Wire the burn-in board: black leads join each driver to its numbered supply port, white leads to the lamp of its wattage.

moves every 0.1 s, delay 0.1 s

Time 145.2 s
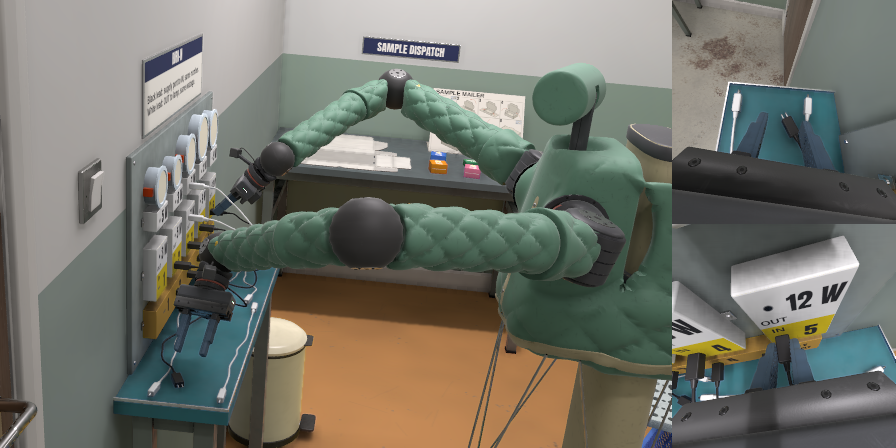C518 R434665747430572504505500600017e553589835 L442690598486571431402500520042e521599544

R502499500 L492524488500493500500
R502499500 L498519492
L501514496
L502509499
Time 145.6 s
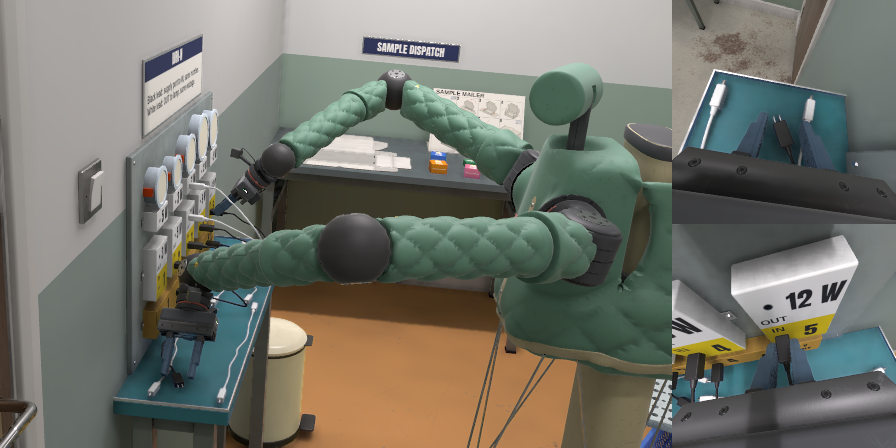C518 R434665747429571504505499600017e553589836 L438700593493571430401501510042e519606546

L501505502
L500501505
L500500506e492504512
R502499500 L500499505e493502511
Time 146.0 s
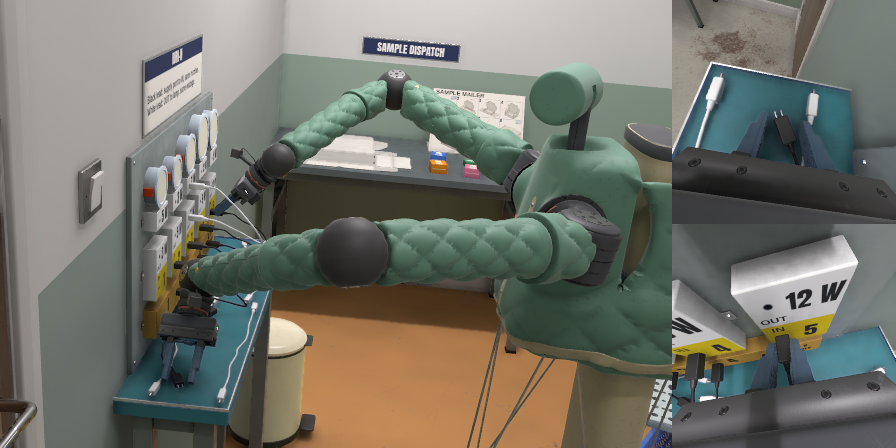C518 R434665747429570504505500600017e553589836 L438703595493571430401501511042e518608547

L500498503
L500498502
hold
hold
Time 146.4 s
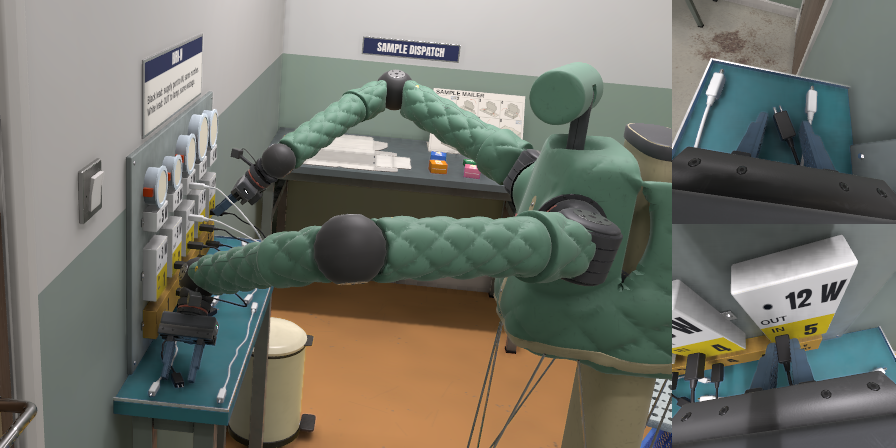C518 R434665747429570504505500600017e553589836 L437703596493571430401500511042e517607548

hold
R502499500500500500511 L501499500500500500460
L501499500500500500460
L501498500500500500460
L501498499500500500490
L501498499500500501491
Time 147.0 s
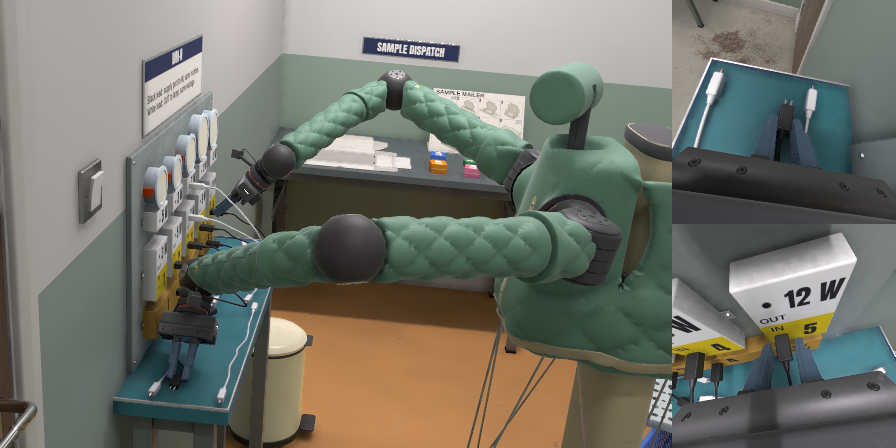C518 R434666747429570504505500600028e554589836 L438703596493571430401501511018e517607549

L501499499500500501491
L501499500500500500491
hold
hold
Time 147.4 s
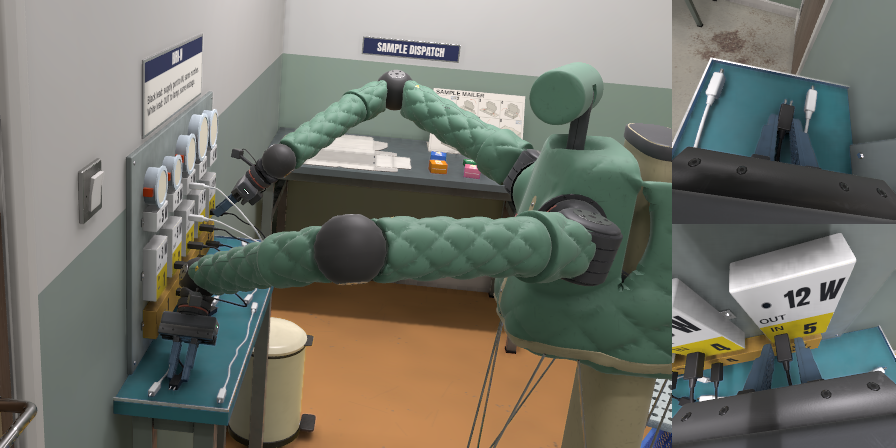C518 R434666747429570504505500600028e554589836 L438703596493571430401500511017e517607548

hold
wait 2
R503496499
R506493499
R511488499
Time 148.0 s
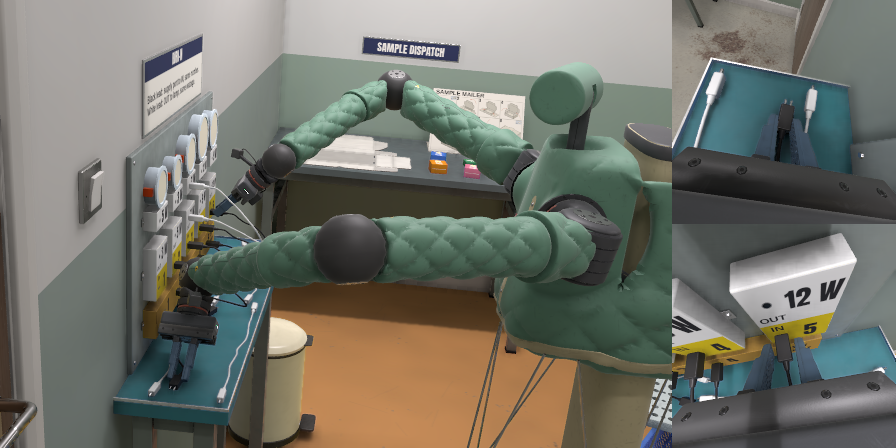C518 R434665747429570504505500600028e554589836 L437703596493571430401500511017e517607549

R516484499
R517483499
R514485499
R509491499
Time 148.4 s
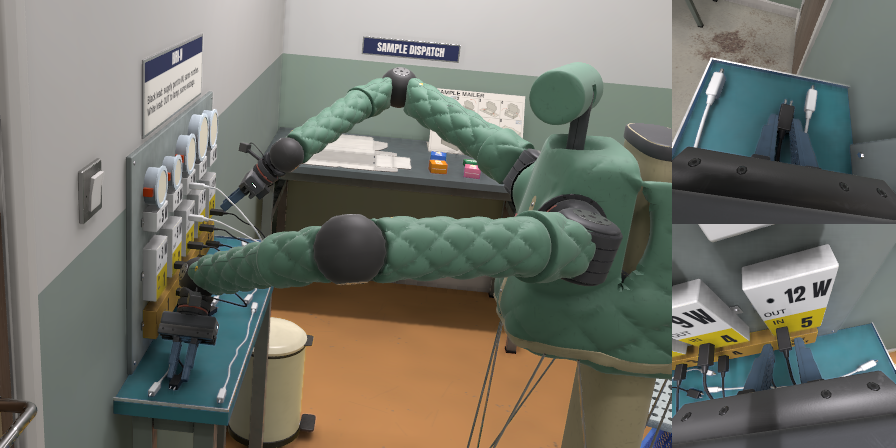C518 R440660747429570504505500600028e557587838 L438703596493571430401500511017e517607549

hold
R501498500
hold
hold
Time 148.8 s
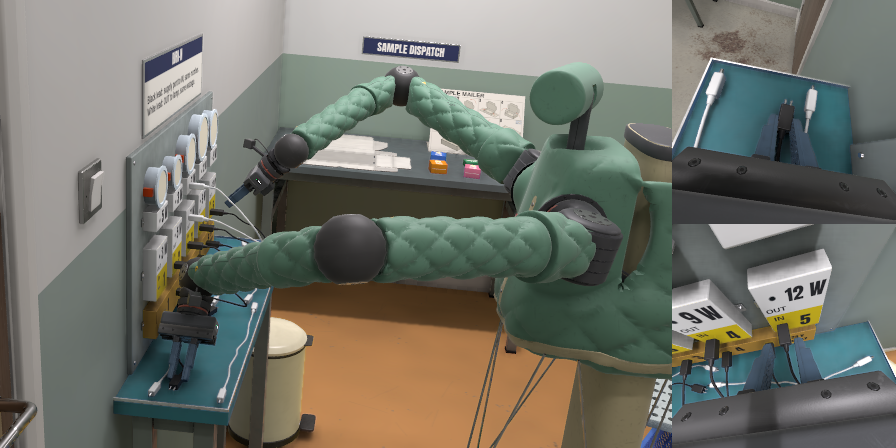C518 R442658746429570504505500600028e558587839 L437703596493571430401500511017e517607549

hold
hold
L501498499
hold
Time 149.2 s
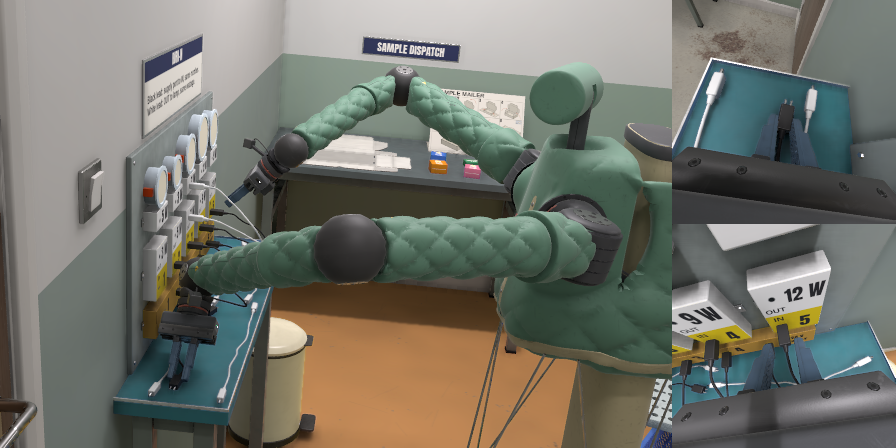C518 R442658747429570504505500600028e559587839 L438703596493571430401500511017e517607549

hold
hold
L501499499500500500521
hold
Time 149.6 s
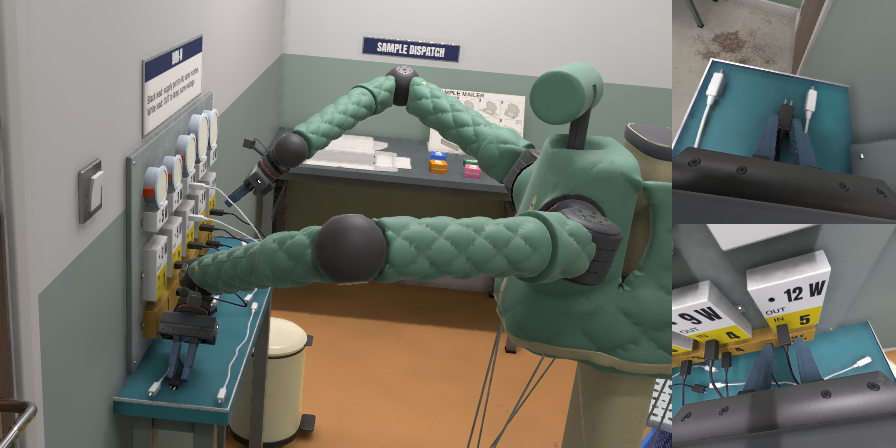C518 R441658747429570504505500600028e559587839 L438703596493571430401500511017e517607548

hold
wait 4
L501498499
L501498497
L501498494
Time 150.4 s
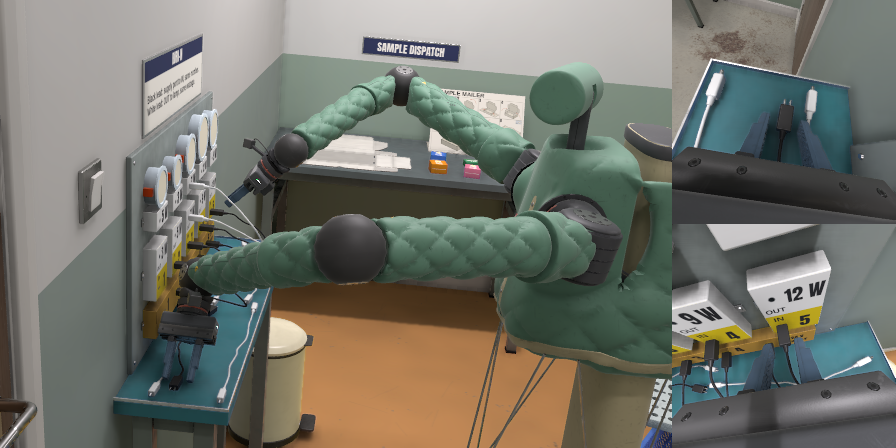C518 R441658747429570504505500600028e559587839 L438703596493571429401500511038e517607548

L501499493
L500499494
L500499495
hold
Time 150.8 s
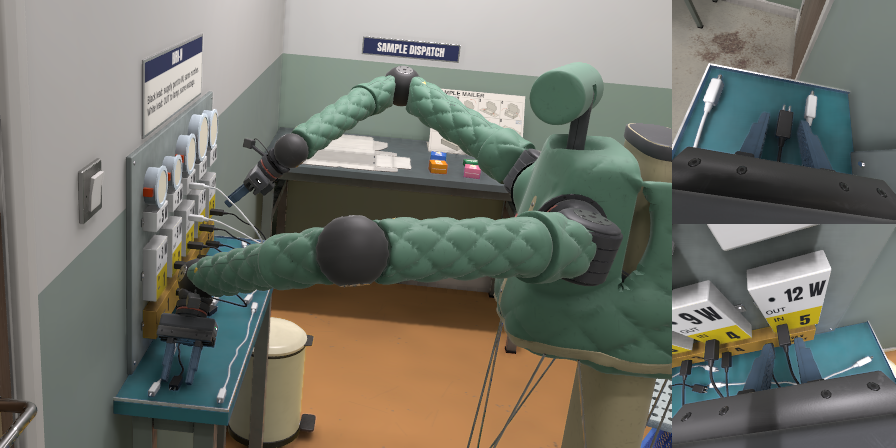C518 R442658747429570504505500600028e559587839 L437703593493571430401500511038e518607547

hold
hold
L501498500500500500462
hold
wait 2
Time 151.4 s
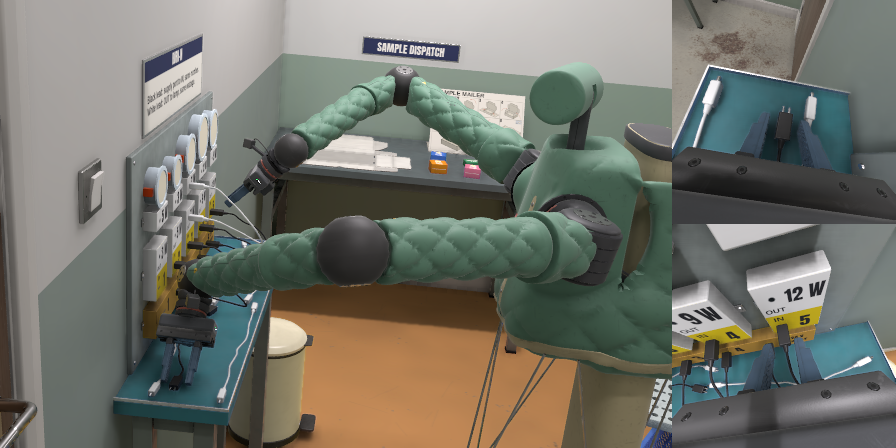C518 R441658747429570504505500600028e559587839 L437703593493571429401501511036e518607547

hold
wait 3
R501498499500500500481
hold
hold
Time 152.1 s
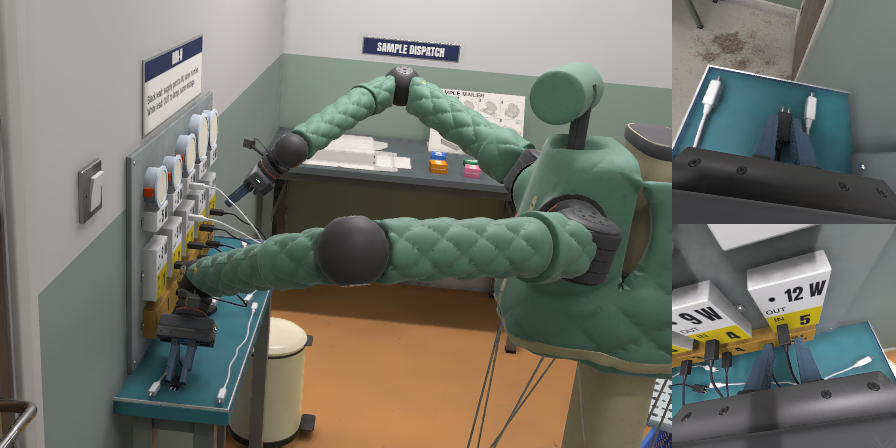C518 R441658746429570504505500600028e559587839 L437703593493571429401501511017e518607547

hold
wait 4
R505498498499502500500
R511497496496504500500
R522496492491509500500e500504501
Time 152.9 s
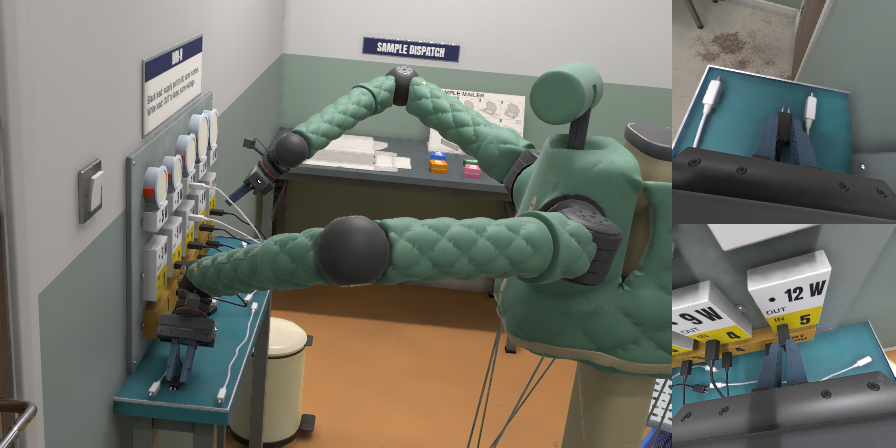C518 R442658746429570504506500600008e559586839 L437703593493571429401501511017e518607547

R535495488485515501500e503506504
R548494480479522501500e502510505
R553494473474526501500e498513503
R555496464471529501500e489514496
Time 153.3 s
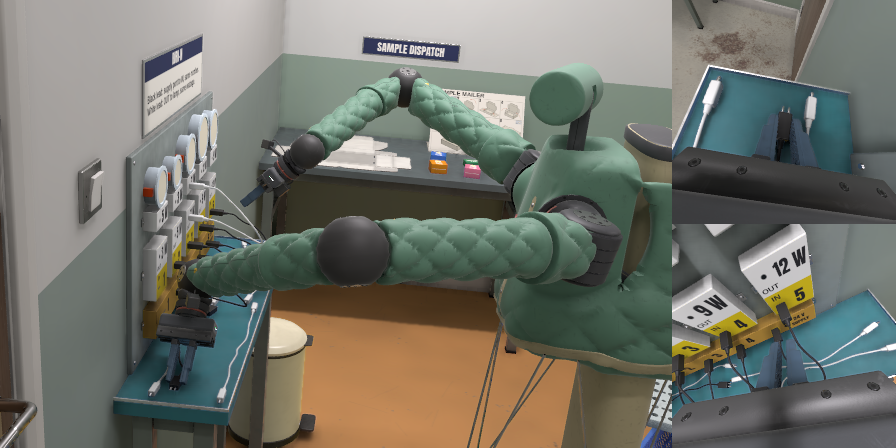C518 R454656741429570504525520595008e561588842 L437702593493570429401501511017e518608547

R550499457471529501500e479514488
R545503449470529501500e468513477
R539506443470529501500
R532507440471529501500 L502497499
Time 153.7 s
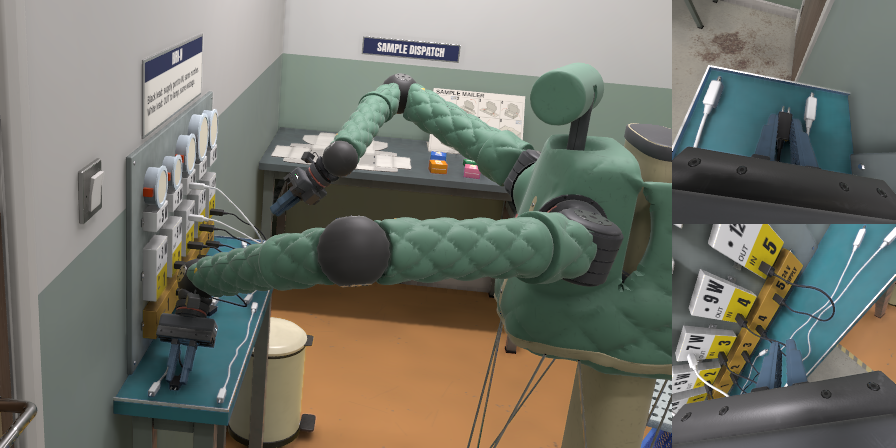C518 R475656725429570504557554562008e555593839 L437703593493571429401501511017e518608547

R527509438472529501500 L504494499
R523511436472529501500e447526446 L507487500500501501500
R519512435471528501500e450531441 L511480500500502500500
R514513435471529502500e453536439 L517470501500505500500
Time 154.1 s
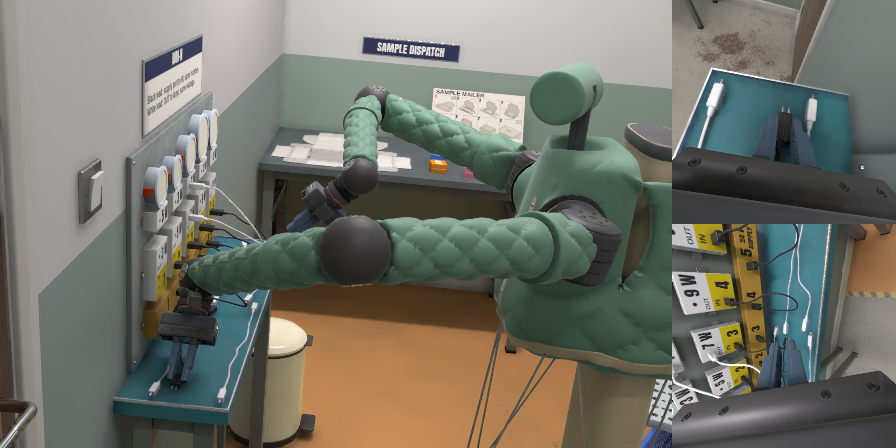C518 R486660700430571505571570510008e535601820 L438701593492571430401500511017e519606546

R511514436471529502500e457544437 L522463502500509500500e513479487
R508515438471529502500e464548439 L527458502500514500500
R505515441470529502500e471552440 L530455504500518500500
R502517445469530502500e478556446 L532454505500521500500
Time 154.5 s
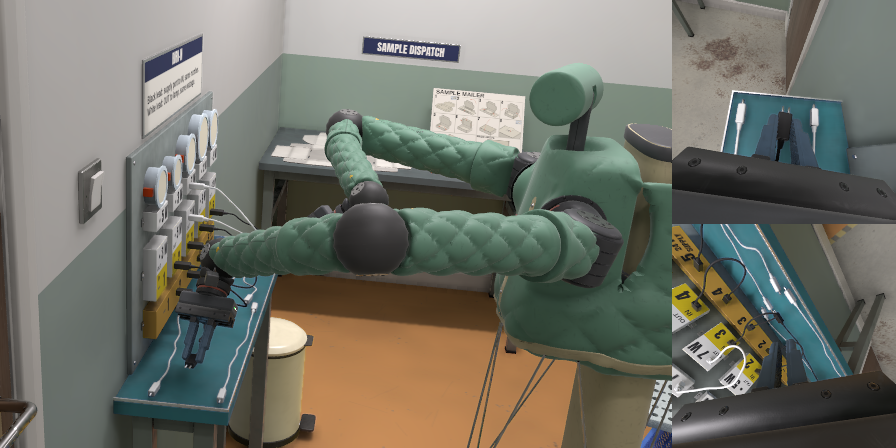C518 R490666673429571505561564454008e518616795 L446687593483571431403500524017e526597538

R499515451468531502500e485556451 L532452507500523500500
R497516460469531502500 L530454509500524499500
R495515468470530502500 L527454510499524499500
R490513476472527502500 L522451513499524500500e530483477
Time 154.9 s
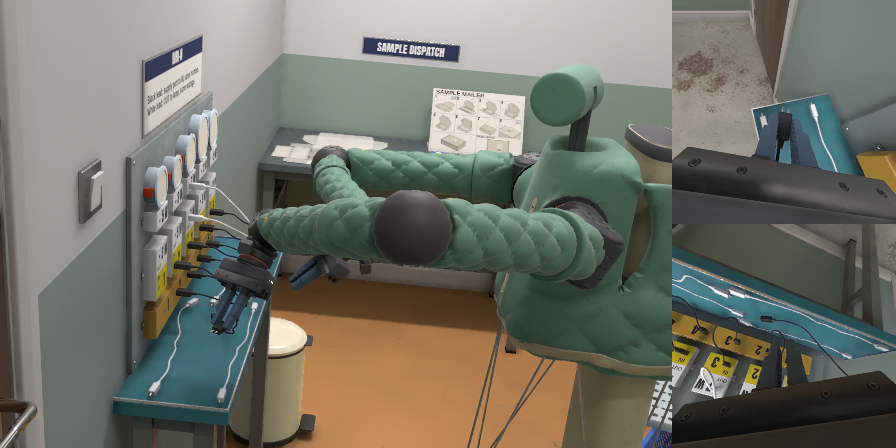C518 R489674652430571505529535411008e510638774 L459669595462571440415500553017e540588525

R485511484477522502500 L518450516500524500500e529484480
R482507491484515501500 L513450519500524500500e526487483
R479504496491509501500 L510452521500523500500e523491485
R480501499496504501500 L505455526500523500500e516491491
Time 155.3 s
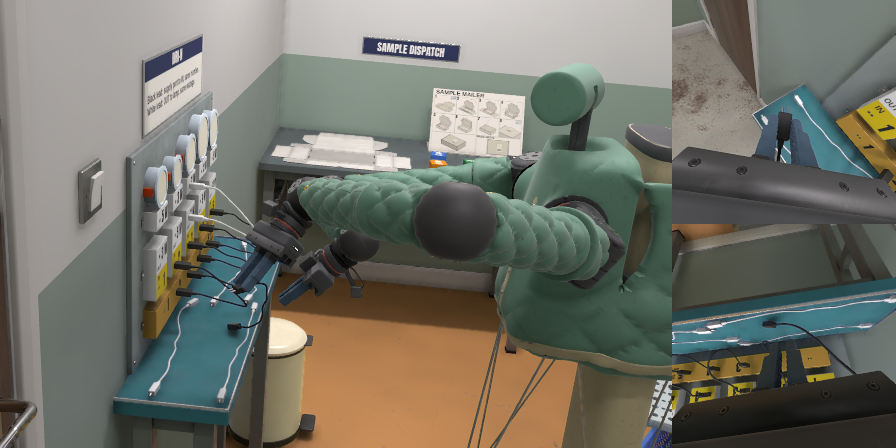C518 R484679644430571504498504400008e511655766 L467650601445571456438500579017e553581516

R487499500 L499464532500522500500e506492499
R493499501 L491472539500521500500e495492507
L485479546500520500500e485492514
L480485550500519500500e478492520
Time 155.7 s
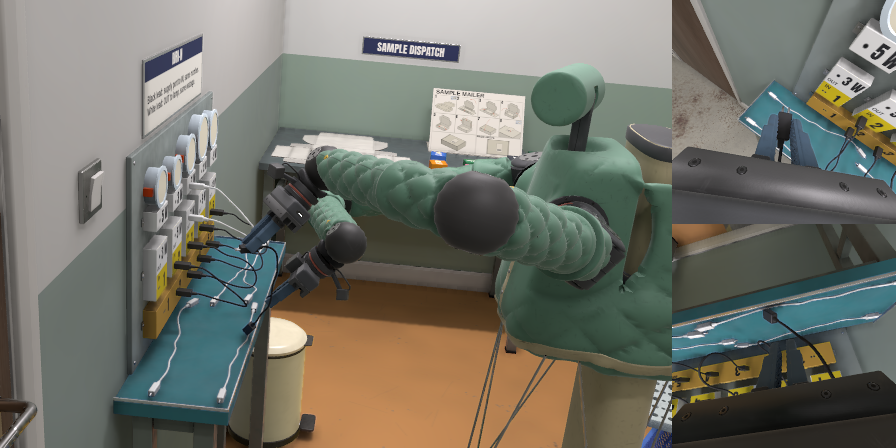C518 R477679644429571504494500400008e511655766 L466635613434571476466501594017e557576515

R502498501 L478490552501519500500e475494524
L478489551501518501500e475495524
R503498501 L481485545501516501500e478495523
L486478535500512501500
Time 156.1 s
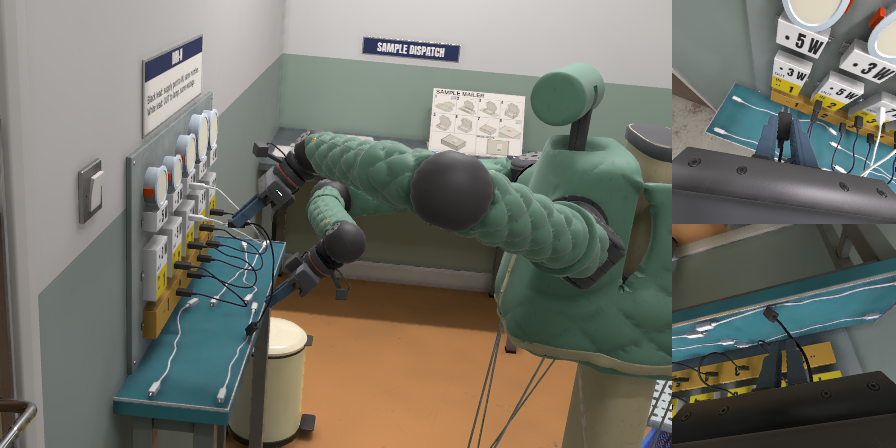C518 R477679644429571504494500400008e511655766 L458630634430571494492500600017e549572524

R503498500 L492471525500509500500
R503495500 L498465516500505500500
R504491500 L502460507
R505486501 L504461503e504489503
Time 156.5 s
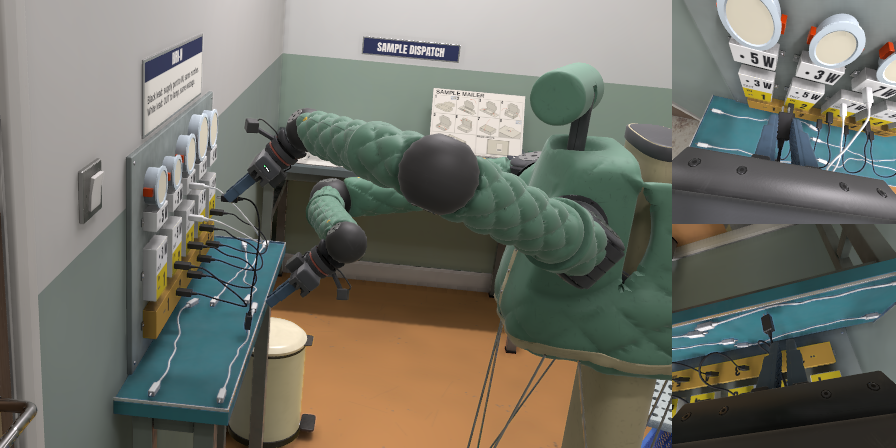C518 R478679644429571504494501400008e511655766 L453620645429571503505500600017e546567529

R506482501 L504465501e505489502
R506482500 L504473501e503493502
R504486500 L503482501e499498502
R503492500 L502490501e498500501
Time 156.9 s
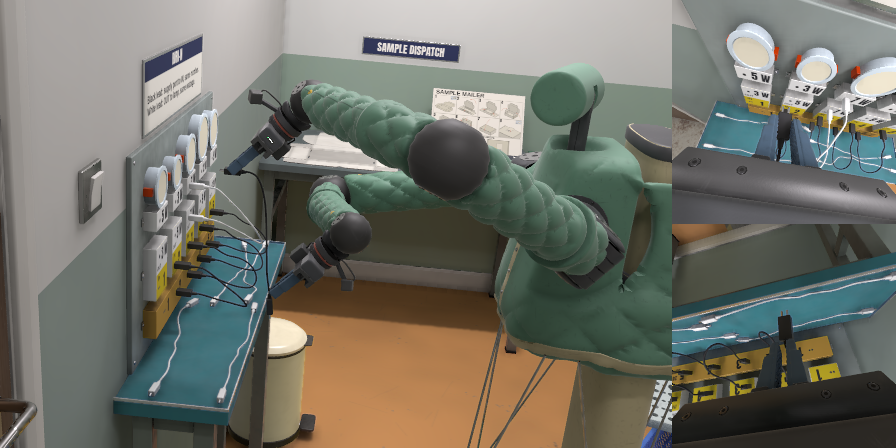C518 R480673644429571504494500400008e511653765 L455606645429571504506500600017e549562530

R501496501
hold
R501498501
hold
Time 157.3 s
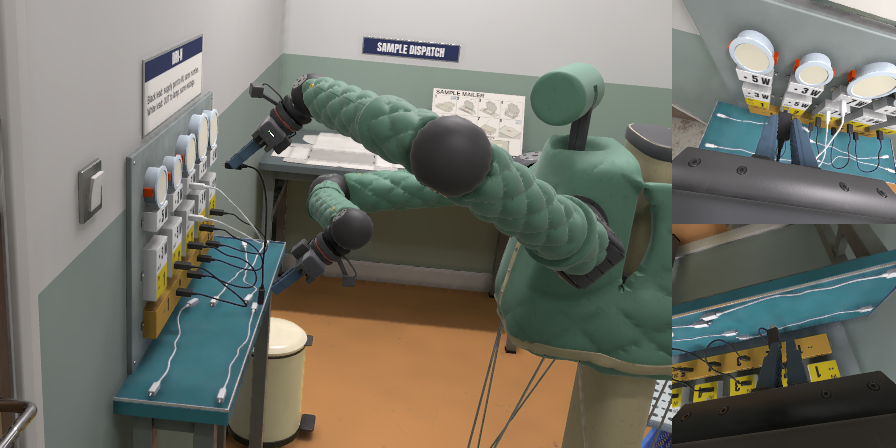C518 R480672644429571504494501400008e510652765 L455604645429571504505500600017e549561530

hold
hold
L501498502
hold
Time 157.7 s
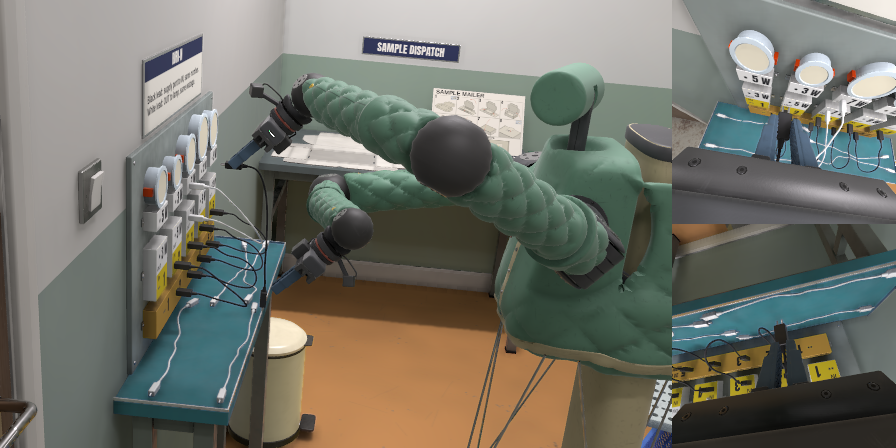C518 R480671644429571504494501400008e510652765 L455604645429571504505500600017e549561530

hold
hold
hold
hold
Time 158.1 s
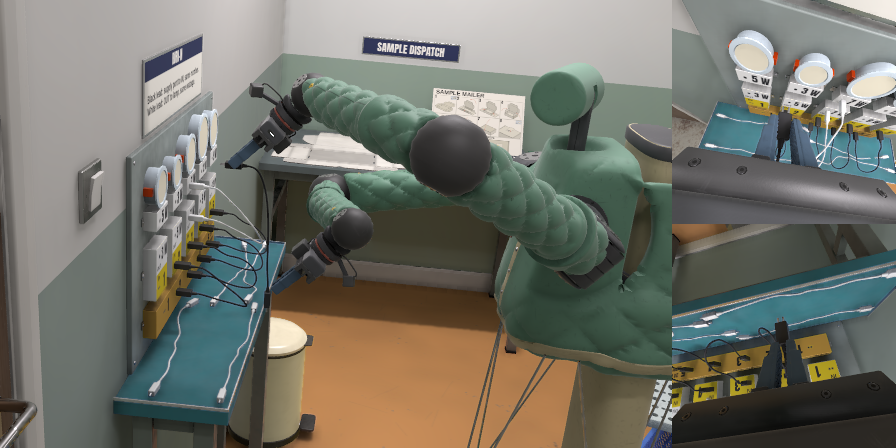C518 R480671644429571504494501400008e510652765 L455604645429571504505500600017e549561530

hold
hold
hold
hold
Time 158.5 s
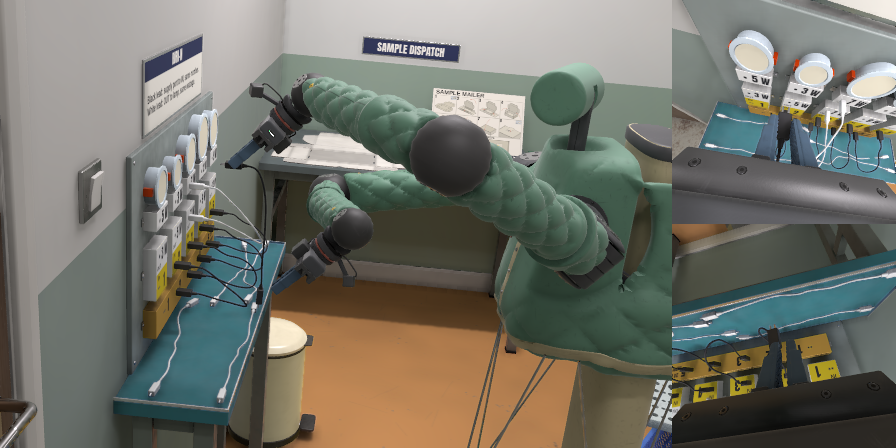C518 R480671644429571504494501400008e510652765 L455604645429571504505500600017e549561530

hold
hold
hold
hold
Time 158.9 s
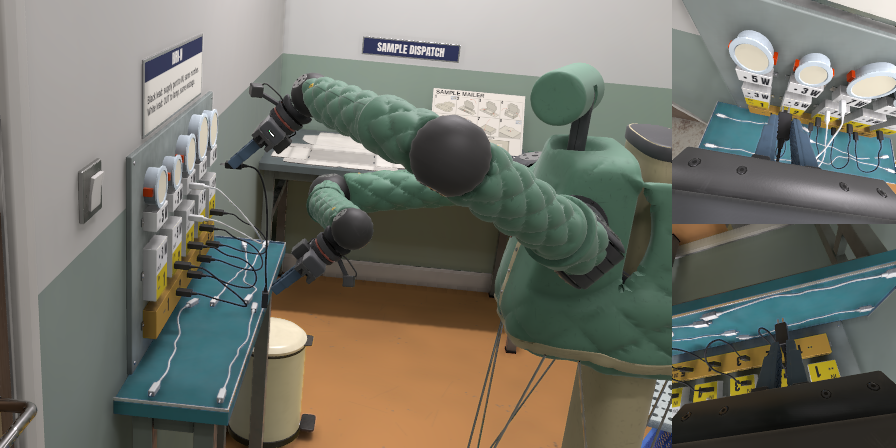C518 R480671644429571504494501400008e510652765 L455604645429571504505500600017e549561530

R500500502499499500540
R500501502499499500540
R499504503500497500540
R498506503500496500534
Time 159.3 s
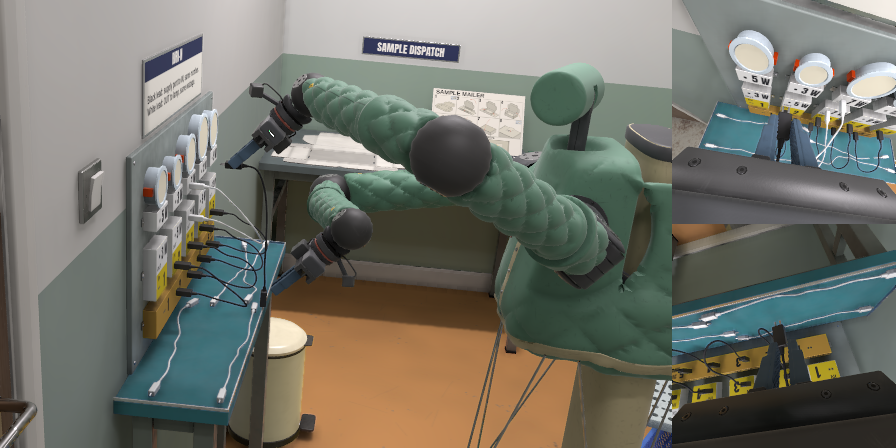C518 R480672644429571503495500400023e511652766 L455604645429571504505500600017e549561530

R497507505500495500500
R497507505500495500500
R495507504500496500500
R492507502500497500500
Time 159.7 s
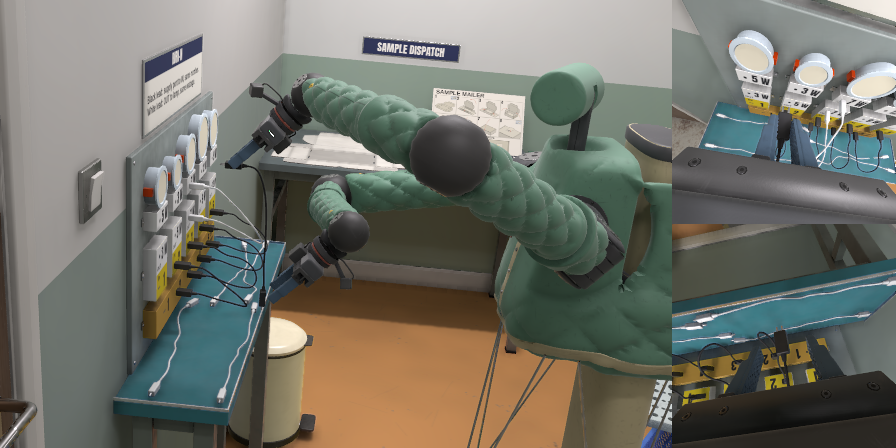C518 R478675645429571499502500400057e512653770 L455604645429571504505500600017e549561530

R489506501500498500500
R487504500e501502503
R490502501e500499502
R493501501
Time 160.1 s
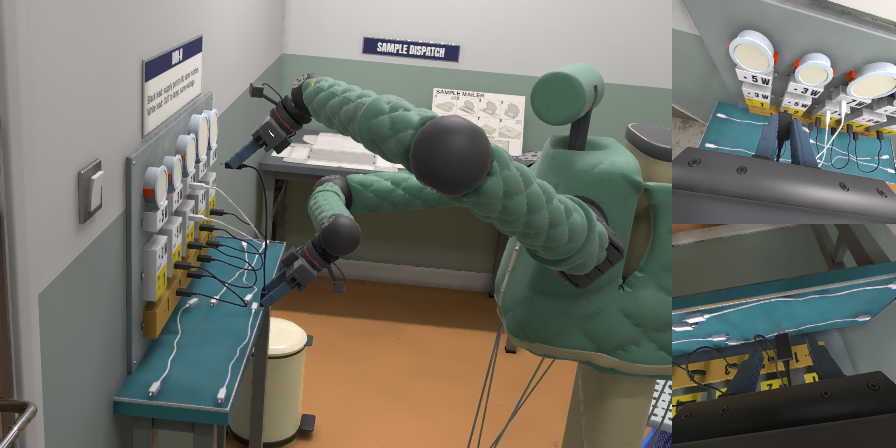C518 R474678646430571497505500400057e513654772 L455604645429571504505500600017e549561530

hold
hold
hold
hold
hold
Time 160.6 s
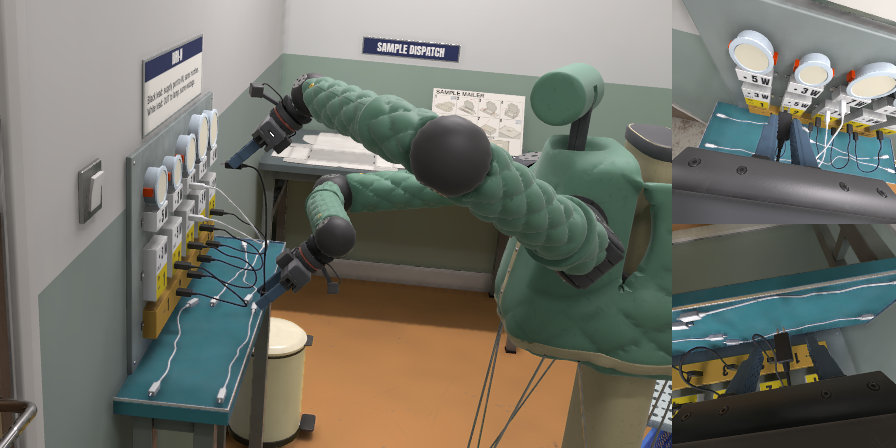C518 R472679646430571497505500400057e512654772 L455604645429571504505500600017e549561530

R501498501
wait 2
R501498501499500500460
R501498501499500500460
R501499501500500500460
R501499501500500500460
R501499501500500500480
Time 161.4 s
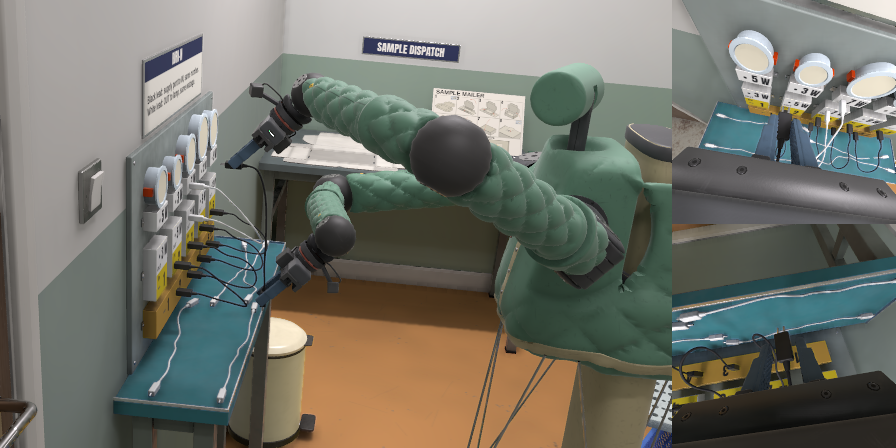C518 R472679646430571496505500400020e513654772 L455604645429571504505500600017e549561530

R501498501
hold
hold
hold
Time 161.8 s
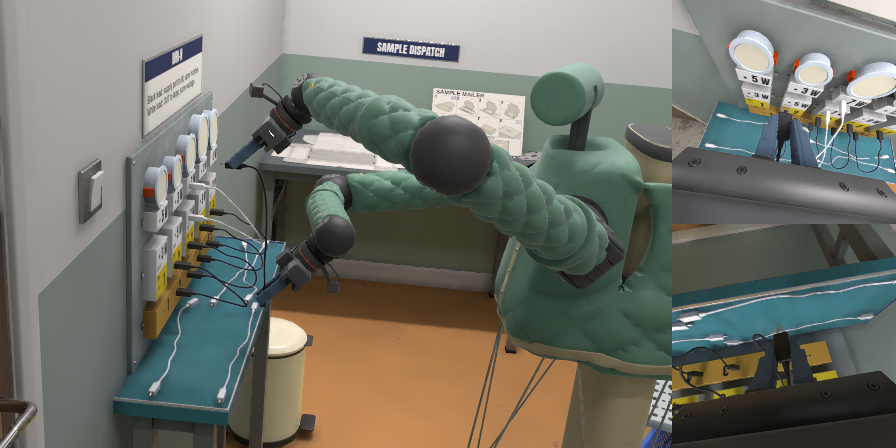C518 R472679646430571497505500400017e513654772 L455604645429571504505500600017e549561530

hold
R501498500502498501500
R501497499506494501500 L502499501
R500495497511489501500 L502499499
R500493496516485501500 L501500496
R499493494523479501500e492465493 L501502490
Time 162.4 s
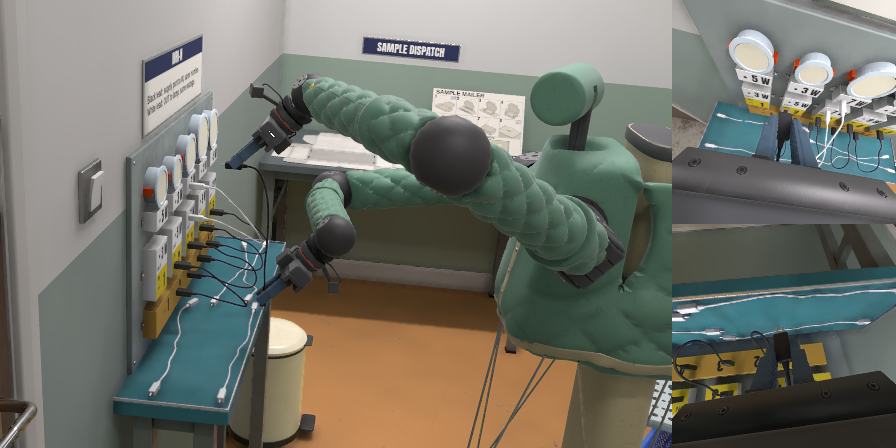C518 R472678645429571497512508401017e512650772 L455604645429571504505500600017e549561530

R498492492527475502500e492459492 L501505484
R497492491530472502500e492455488 L500507478
R498494491531471501500e494457487 L500508474e509516482
R496496492531471501500e496460486 L500509471e510518480
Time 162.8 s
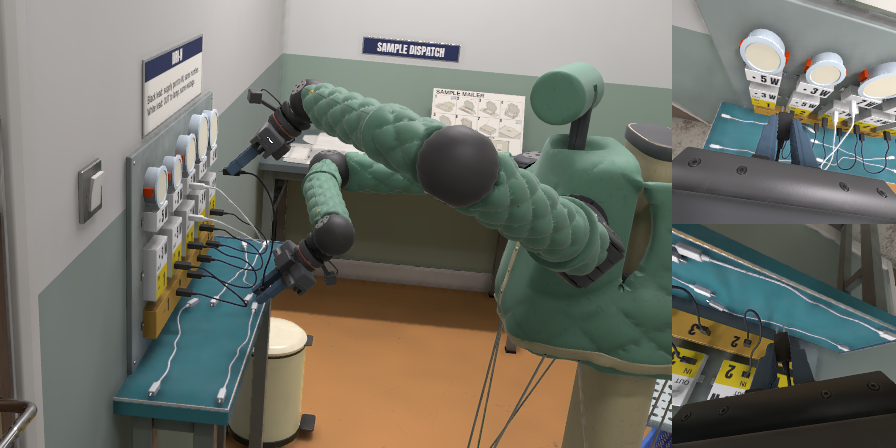C518 R470676642428570498543542420017e508634768 L454606639429571504505500600017e552565525

R494495492531471501500e497459484 L500507469e512516478
R493500492531471501500e498463482 L500512468500500500500e512521479
R491501492531471501500e499465480 L499511468e513520480
R489502492531471501500e500467480 L500510468e513519482
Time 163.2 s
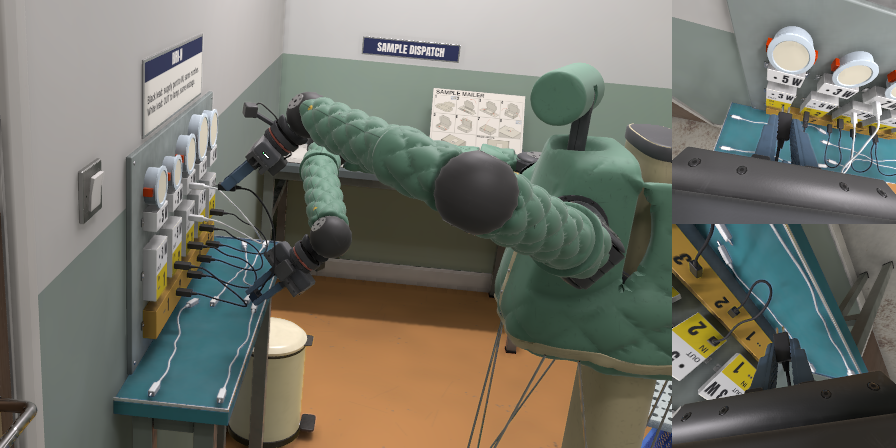C518 R468675638428570500566568468017e507616762 L454611626429571504506500600017e559571516

R489502492532471501500e501468477 L500510469e514518482
R486503494532472501500e501472477 L500512471
R485504494532471500500e502472476 L499515472
R482505496532472500500e503474476 L499518475
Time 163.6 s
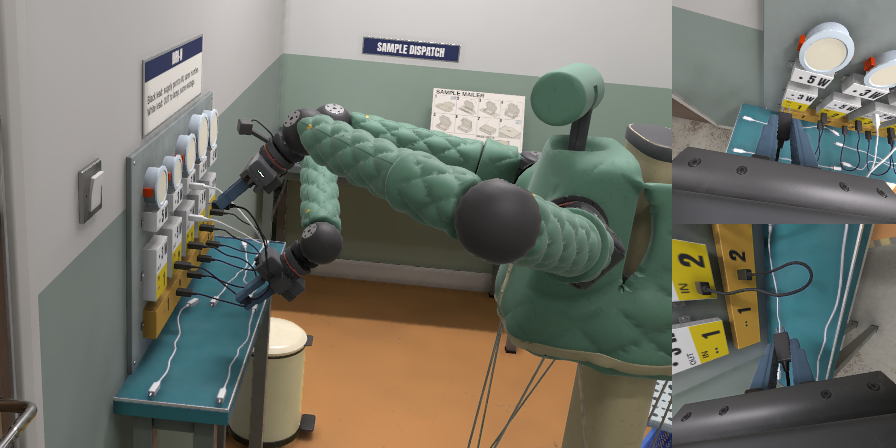C518 R463677635427568502566570528017e507601754 L453616613429571504506500600017e565578508

R481506496532472500500e503477474 L499522478
R479507497532472500500e503481474 L498525481
R477507498531472500500e503483474 L498526482
R475507499530474500500e503487475 L498528483
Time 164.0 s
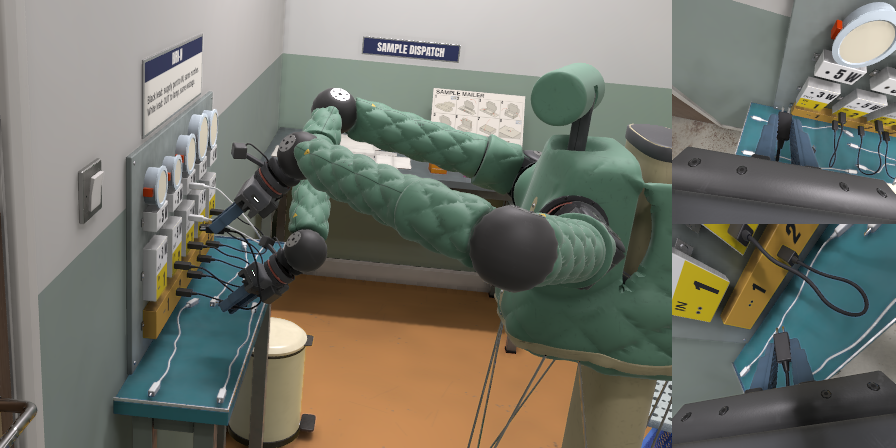C518 R454680633427568504545544578017e509590745 L452626603429571504506500600017e570585503

R474506500527476500500e503490475 L498528484
R472506500522481499500 L498529484
R473506502517486499500 L498528484
R477505502510491500500 L498527484
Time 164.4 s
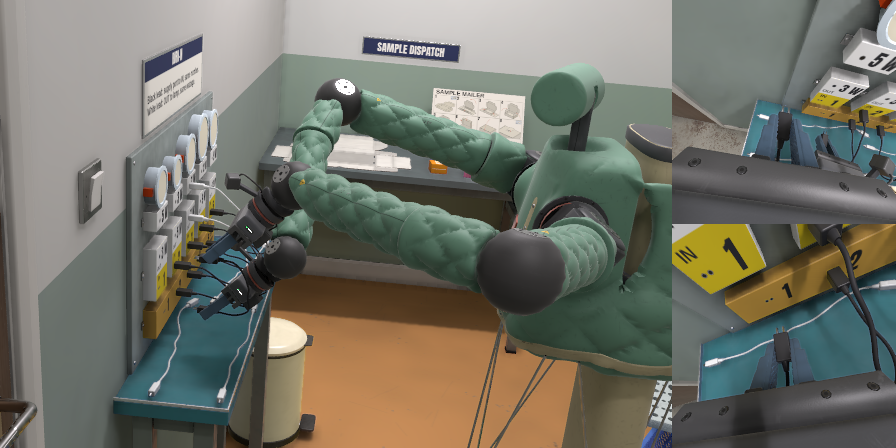C518 R443684632426567505515509598017e511583736 L450638596429571504506500600017e573592499

R482503502505495500500 L499525485
R487501502 L500520488
R493500501 L500516490
R498499501 L500510494
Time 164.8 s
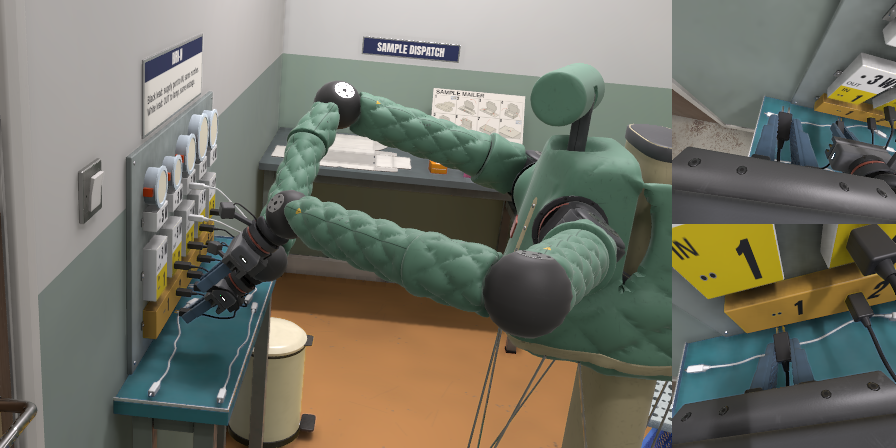C518 R434686633426567505506499600017e510585734 L449649589429571504506500600017e576598496

L500506497
R501498501 L501501499
hold
hold
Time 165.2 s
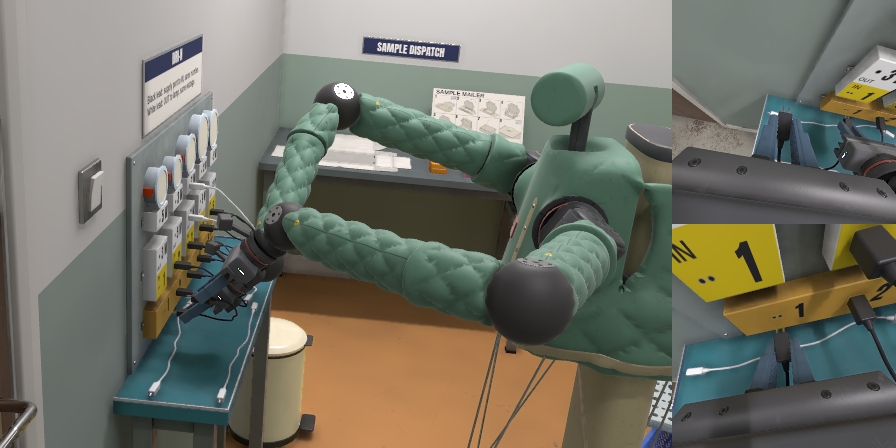C518 R434686633426567505506499600017e510585734 L449653587429571504506500600017e576600496

hold
hold
R498498501
R494498501
R491499501
